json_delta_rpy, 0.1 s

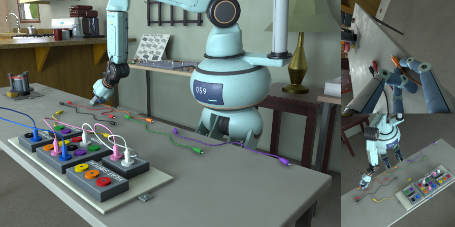R 258 -507 726, 2 -77 -64, -2 64 -77, 22, tips 0 29 103, 13 5 146, -13 5 146. Base. Camera 977 730 1068, -67 -68 -28, -71 70 -1

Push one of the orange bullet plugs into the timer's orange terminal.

{"arm": {"grip": 0.18, "index": {"index_x": -5.0, "index_y": -2.7, "index_z": -2.1}, "middle": {"middle_x": 4.6, "middle_y": -2.7, "middle_z": -1.2}}}
